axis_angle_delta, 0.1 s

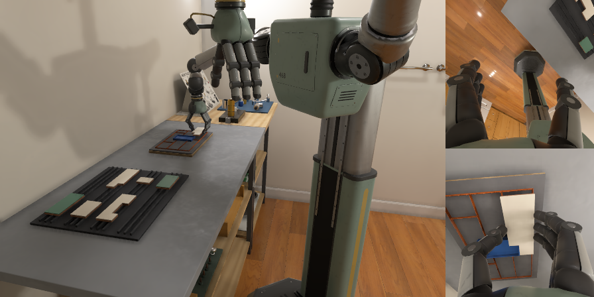R 190 -681 55, -3 3 -100, -78 62 4, 45, tips 0 -31 145, 23 32 147, 0 32 147, -23 31 147. L 443 199 423, 0 0 -100, 0 -100 0, 126, tips 0 76 145, 23 -74 147, 0 -74 147, -23 -74 147. Base. Camera 742 821 537, -39 -85 -35, -91 41 0

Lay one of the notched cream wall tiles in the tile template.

right position: -0.1 -0.2 -0.4; rotation: -0.69 0.72 0.00 0.4; gripper: 3.0; thumb: 0.0 1.4 -0.3; index: 0.0 -0.8 -0.1; middle: 0.0 -0.7 -0.1; ring: 0.0 -0.7 -0.1
left position: 0.0 0.0 0.0; rotation: -0.74 -0.67 -0.02 0.1
base: 0.0 0.0 0.0
